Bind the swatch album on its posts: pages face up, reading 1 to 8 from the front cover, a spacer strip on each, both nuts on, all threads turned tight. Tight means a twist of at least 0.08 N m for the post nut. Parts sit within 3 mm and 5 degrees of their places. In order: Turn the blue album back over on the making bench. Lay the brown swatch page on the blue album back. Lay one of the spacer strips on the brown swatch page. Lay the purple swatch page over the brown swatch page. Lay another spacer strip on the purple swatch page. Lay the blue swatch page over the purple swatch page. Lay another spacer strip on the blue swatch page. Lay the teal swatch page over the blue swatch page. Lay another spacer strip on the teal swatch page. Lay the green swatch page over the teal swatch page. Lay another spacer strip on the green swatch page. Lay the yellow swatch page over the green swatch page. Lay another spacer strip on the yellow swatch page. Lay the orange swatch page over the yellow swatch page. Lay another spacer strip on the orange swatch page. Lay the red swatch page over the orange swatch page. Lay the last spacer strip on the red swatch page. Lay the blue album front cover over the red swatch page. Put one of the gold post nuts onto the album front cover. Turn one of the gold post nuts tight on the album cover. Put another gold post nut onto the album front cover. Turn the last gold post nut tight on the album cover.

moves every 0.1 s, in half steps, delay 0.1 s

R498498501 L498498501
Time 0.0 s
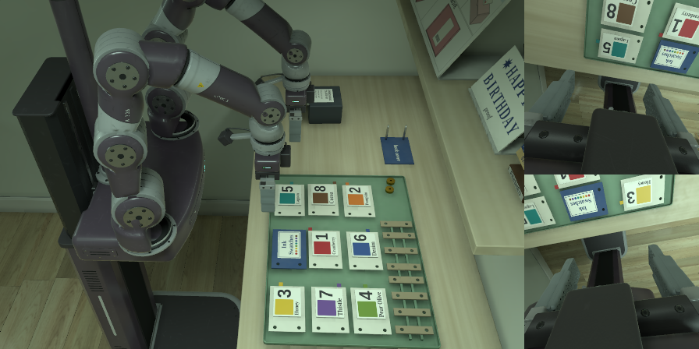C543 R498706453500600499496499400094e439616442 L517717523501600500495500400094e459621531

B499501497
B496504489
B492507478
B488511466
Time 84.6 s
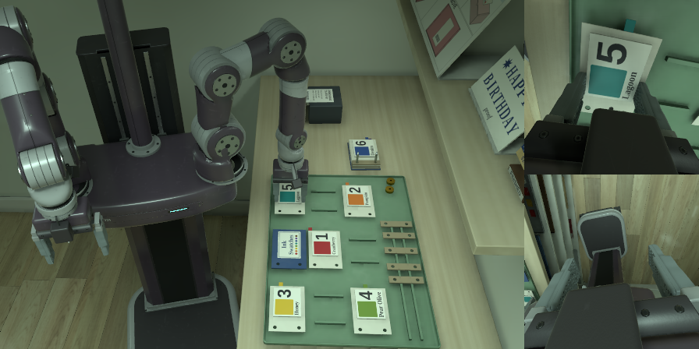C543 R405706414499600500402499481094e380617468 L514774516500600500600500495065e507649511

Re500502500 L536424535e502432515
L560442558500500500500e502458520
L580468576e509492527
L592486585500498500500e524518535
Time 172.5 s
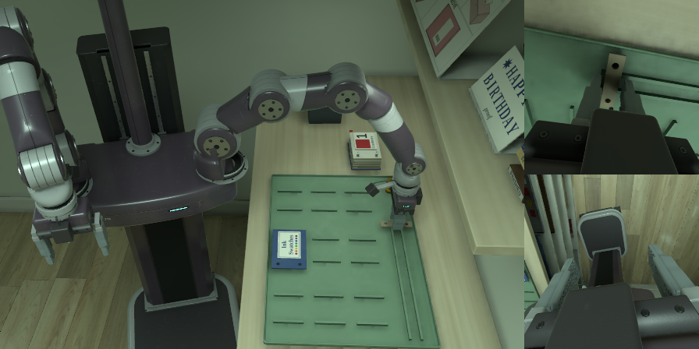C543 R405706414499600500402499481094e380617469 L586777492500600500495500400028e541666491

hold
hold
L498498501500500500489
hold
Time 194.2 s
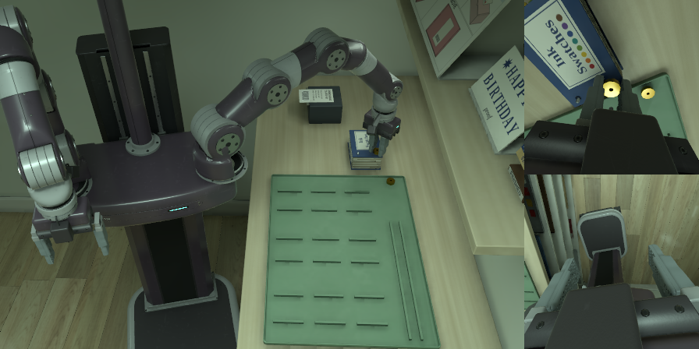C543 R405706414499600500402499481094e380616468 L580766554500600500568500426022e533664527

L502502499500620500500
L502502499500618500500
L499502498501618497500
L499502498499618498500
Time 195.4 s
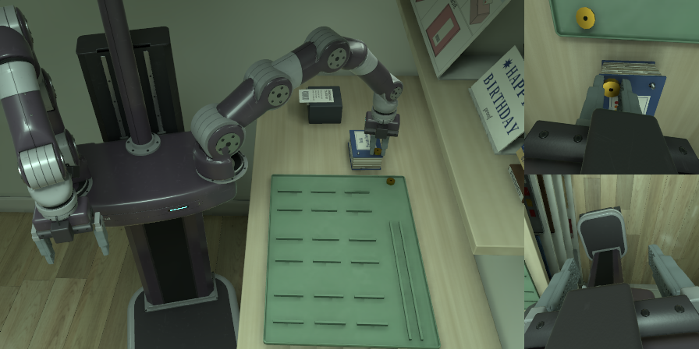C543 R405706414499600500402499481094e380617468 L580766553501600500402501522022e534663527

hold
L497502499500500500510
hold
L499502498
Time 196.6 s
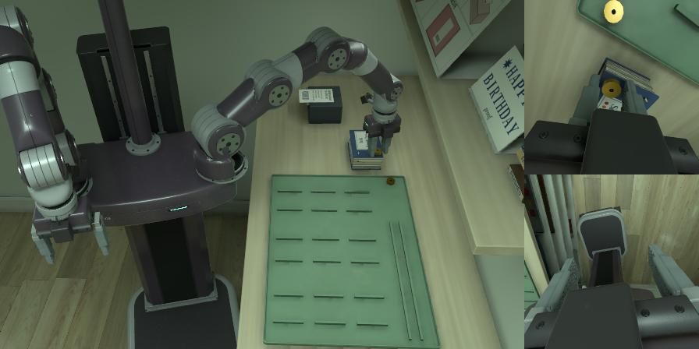C543 R405706414499600500402499481094e380617468 L581766553501600500412501453032e534663527

L497496499500384500500
L497496499500382500500
L498496501500384500500
L500498500500382500500
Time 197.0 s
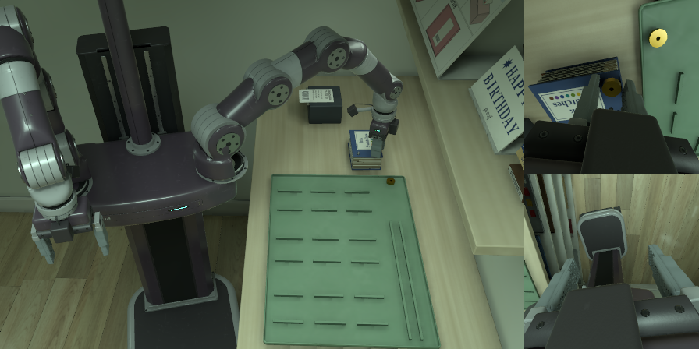C543 R405706414499600500402499481094e380617468 L580765554501600500481501402032e534663527

L499498498500382500500
L497498499500384500500
L497498499500382500500
L497498499500384500500
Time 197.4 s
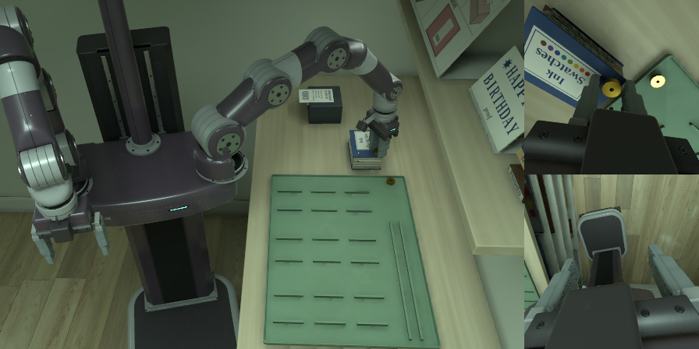C543 R405706414499600500402499481094e380617468 L580765554501600501565500424032e534663527

L499498498500384500500
L499498498500384500500
L497498499500382500500
L497498499499384498500
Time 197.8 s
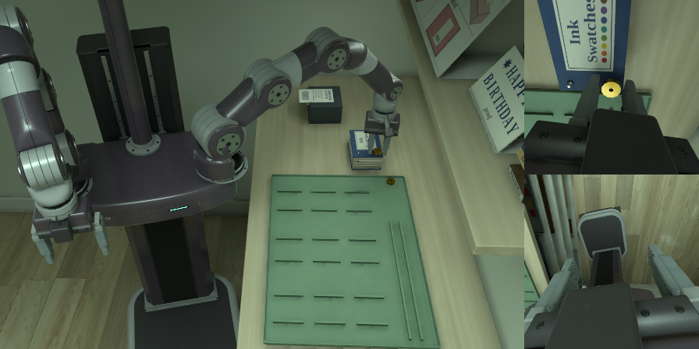C543 R405706414499600500402499481094e380617468 L580765554500600500600500503032e534663527

L497498499499382498500
L499498498500382500500
L499498498500384500500
L498498497500392500500
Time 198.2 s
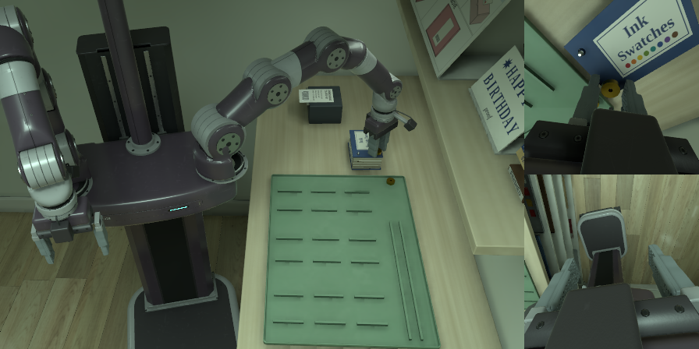C543 R405706414499600500402499481094e380617468 L580765554501600500560499580032e533663527

L497496499500434500500
L497498499500478500500
L499498498
L499498498
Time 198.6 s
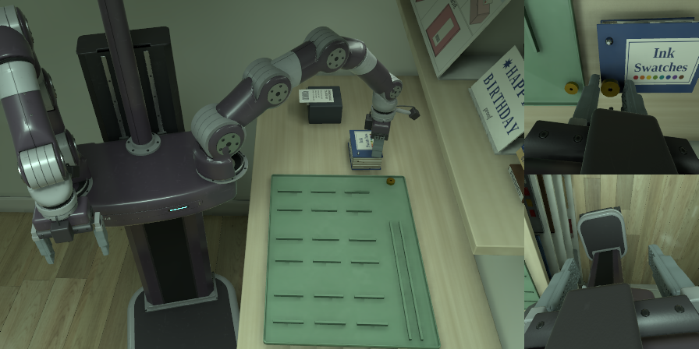C543 R405706414499600500402499481094e380617468 L580766554501600500523500597032e533663527

L499498498500500500481
hold
hold
hold
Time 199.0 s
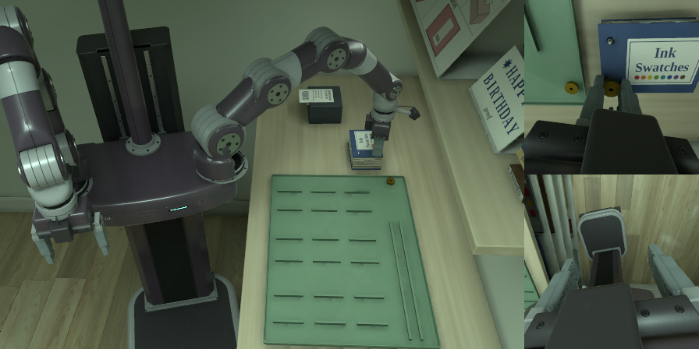C543 R405706414499600500402499481094e380617468 L580765554501600500523500597022e533663527

L497498499502506499500
L497500499502528499500
L497502499500554500500
L497502499500584500500
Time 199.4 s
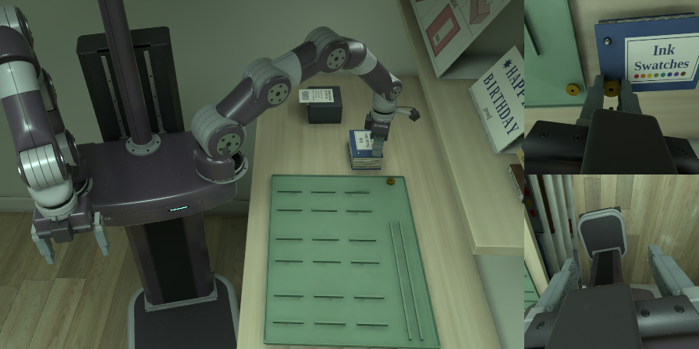C543 R405706414499600500402499481094e380617468 L580765554501600500532499595022e533663527

L498502501502608499500
L498502501502616499500
L500502500500618500500
L500502500500620500500
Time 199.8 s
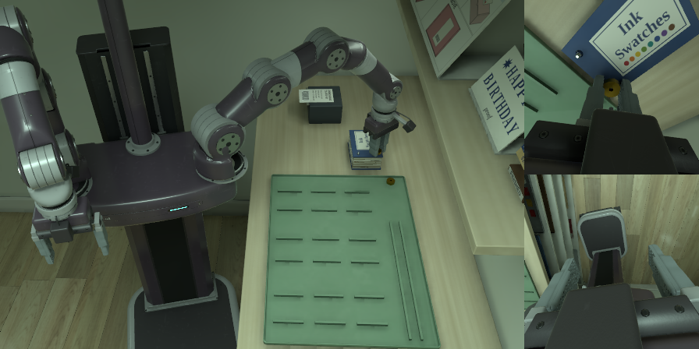C543 R405706414499600500402499481094e380617468 L580766554501600500587499549022e533664527

L500502500502616499500
L500502500502618499500
L502502499500618500500
L502502499500618500500
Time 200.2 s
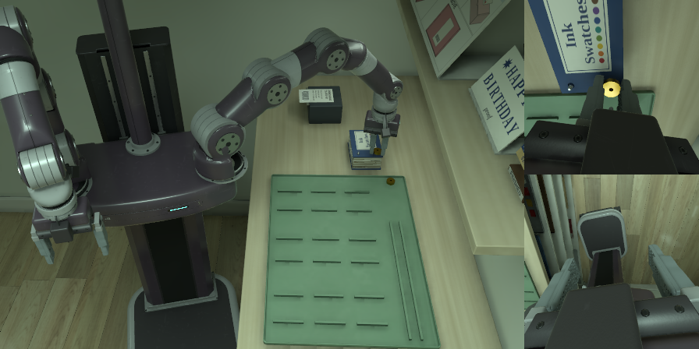C543 R405706414499600500402499481094e380617468 L581766554501600500588500452022e534664527

L501502497502618499500
L501502497502618499500
L501502497500620500500
L499502498500618500500
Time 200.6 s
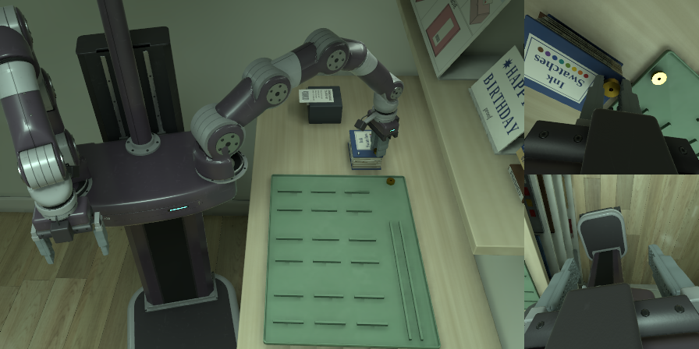C543 R405706414499600500402499481094e380617468 L581766554501600501518500402022e534664527

L498504497500618500500
L498504497500618500500
Re500502500 L498504497500618500500e504496502
L498504497500620500500
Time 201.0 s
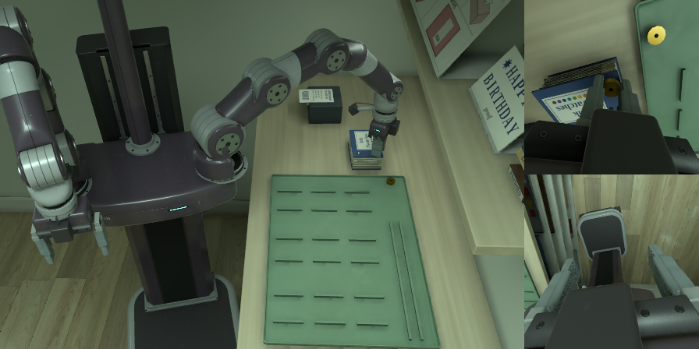C543 R405706414499600500402499481094e380617468 L581766554501600501435501424022e534664527

L498504497500618500500
L496504498500618500500
L495504496500612500500
L496504498500568500500
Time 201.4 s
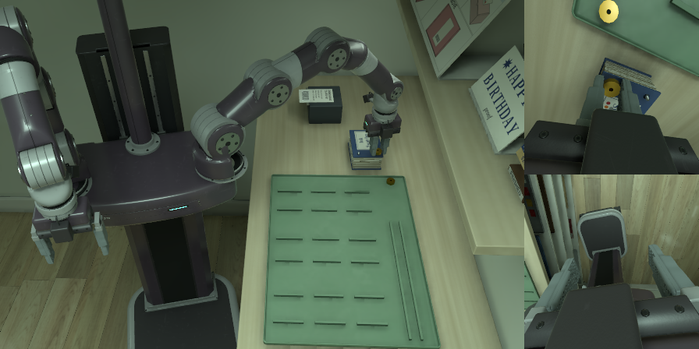C543 R405706414499600500402499481094e380617469 L581766553501600501400501493022e534663527

hold
L496504498500504500500
hold
L496504498500500500510
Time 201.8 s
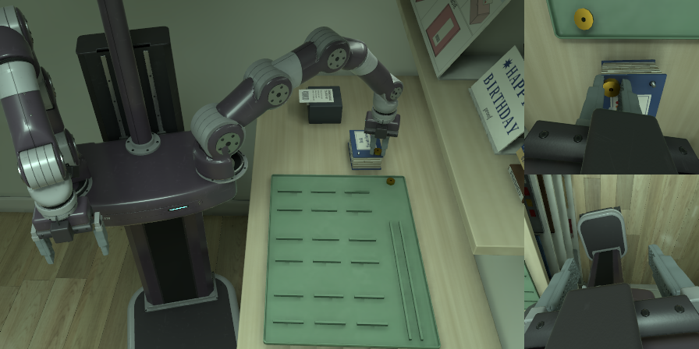C543 R405706414499600500402499481094e380617469 L581766553501600501403501523022e534663527

hold
hold
L499496498
L499496498500496500500
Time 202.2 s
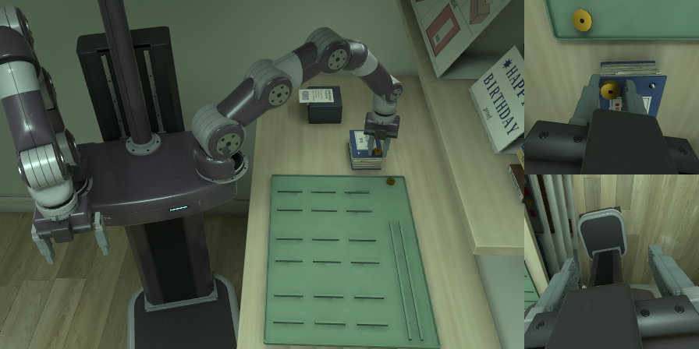C543 R405706414499600500402499481094e380617469 L580767553501600501403500523032e534663527

L499496498500474500500
L500498500500446500500
L500498500500416500500
L498496501500394500500
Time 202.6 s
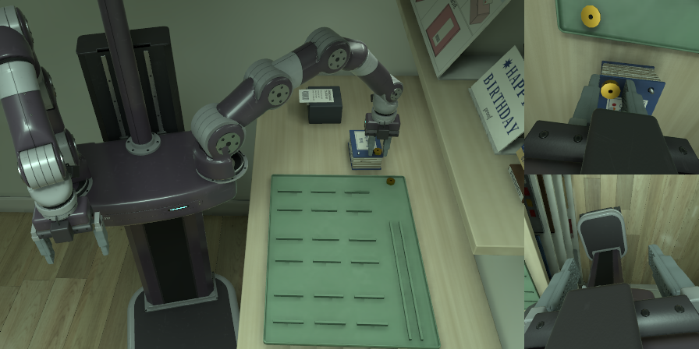C543 R405706414499600500402499481094e380617469 L581766553501600500400501494032e534664527

L498494501500384500500
L498496501500382500500
L498496501500382500500
L500496500500384500500
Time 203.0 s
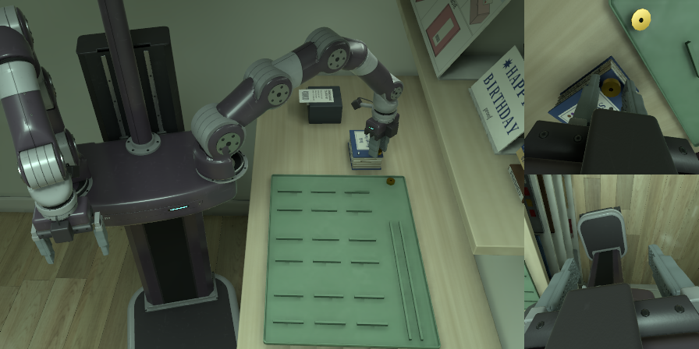C543 R405706414499600500402499481094e380617469 L581766554501600500441501419032e534664527

L500498500500384500500
L497498499500382500500
L497498499500384500500
L497498499500384500500
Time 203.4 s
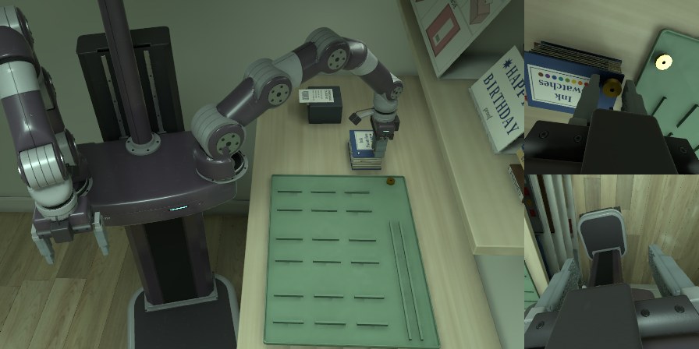C543 R405706414499600500402499481094e380617469 L581766554501600500525500403032e534664527

L497498499500382500500
L499498498500384500500
L499498498500384500500
L497498499500382500500
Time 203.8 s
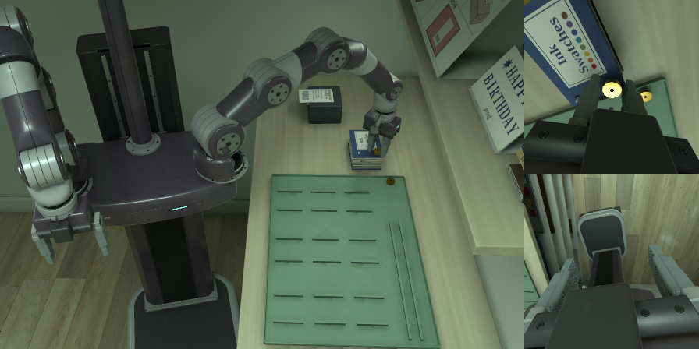C543 R405706414499600500402499481094e380617469 L581766554500600500591500459032e534664527

L497498499500382500500
L497498499500382500500
L499498498502384499500
L499498498502382499500
